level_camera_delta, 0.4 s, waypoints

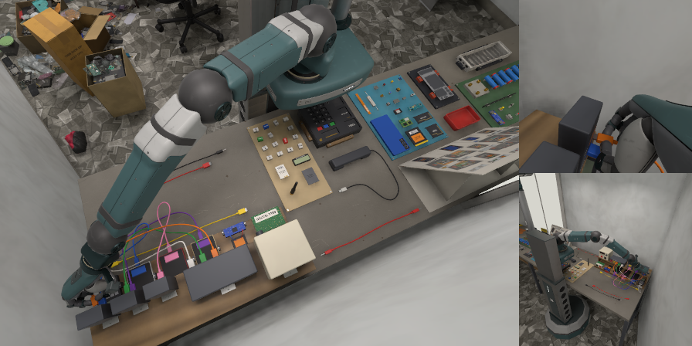R -386 752 -49, 10 89 -44, -95 -4 -30, 0, tips 14 37 105, 19 56 108, 7 46 62. Base. Camera 1690, 3 93 38, 100 -3 0

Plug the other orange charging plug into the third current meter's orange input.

R502498497500500500500t506519487i504480485m500500500 B500500500
